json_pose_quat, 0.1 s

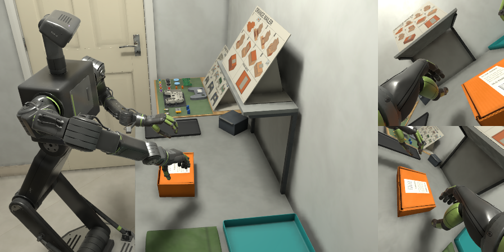R 477 -54 935, 10 18 -98, 42 88 21, 60, tips 15 10 125, 21 85 126, 4 85 126, -13 85 122, -27 87 109. L 393 234 921, 70 8 -71, -71 -9 -70, 26, tips 15 -26 125, 21 -68 126, 4 -67 125, -13 -68 122, -27 -69 109. Base. Camera 789 -1190 1850, -18 84 -52, 98 21 -1
{"right": {"position": [0.477, -0.054, 0.935], "rotation": [0.027, 0.218, 0.970, 0.100], "gripper": 0.060, "thumb": [0.015, 0.010, 0.125], "index": [0.021, 0.085, 0.126], "middle": [0.004, 0.085, 0.126], "ring": [-0.013, 0.085, 0.122], "little": [-0.027, 0.087, 0.109]}, "left": {"position": [0.393, 0.234, 0.921], "rotation": [0.282, -0.692, 0.613, -0.255], "gripper": 0.026, "thumb": [0.015, -0.026, 0.125], "index": [0.021, -0.068, 0.126], "middle": [0.004, -0.067, 0.125], "ring": [-0.013, -0.068, 0.122], "little": [-0.027, -0.069, 0.109]}, "base": [0.000, 0.000, 0.000]}

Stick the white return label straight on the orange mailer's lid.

{"right": {"position": [0.475, -0.100, 0.947], "rotation": [0.034, 0.239, 0.962, 0.131], "gripper": 0.080, "thumb": [0.015, -0.005, 0.125], "index": [0.021, 0.099, 0.126], "middle": [0.004, 0.099, 0.125], "ring": [-0.013, 0.099, 0.121], "little": [-0.027, 0.099, 0.105]}, "left": {"position": [0.384, 0.275, 0.929], "rotation": [0.286, -0.681, 0.621, -0.262], "gripper": 0.043, "thumb": [0.015, -0.013, 0.125], "index": [0.021, -0.081, 0.126], "middle": [0.004, -0.081, 0.125], "ring": [-0.013, -0.081, 0.122], "little": [-0.027, -0.083, 0.109]}}
